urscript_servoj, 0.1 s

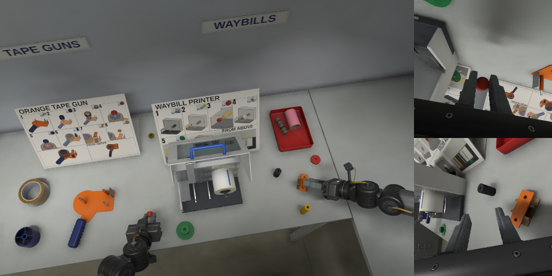R joints 33 74 -77 108 3 -1 -68, 491 -355 108, 65 54 -53, 7 -74 -67, 40. L joints 51 50 -72 102 -30 -33 91, 611 254 117, 64 -30 -71, 34 94 -9, 20. Torso joints 876. Camera 300 134 1293, 40 -16 -90, -40 -92 -2
servoj([0.5824, 1.2836, -1.3491, 1.8872, 0.0448, -0.0230, -1.1820]) # right
rq_move(161) # right
servoj([0.8860, 0.8722, -1.2532, 1.7813, -0.5243, -0.5743, 1.5931]) # left
rq_move(209) # left
set_torso([0.876])

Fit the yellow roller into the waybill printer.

servoj([0.6037, 1.3493, -1.3883, 1.9749, -0.0326, 0.0041, -1.6244]) # right
rq_move(254) # left
